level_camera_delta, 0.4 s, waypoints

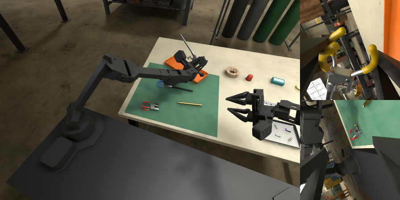R 306 462 349, -69 46 55, 39 88 -25, 50. L 260 514 675, 48 27 84, -59 80 9, 46. Camera 639, 0 78 63, 100 0 0

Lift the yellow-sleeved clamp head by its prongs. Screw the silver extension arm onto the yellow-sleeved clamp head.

R500499501500500500499 L520505530466494469491
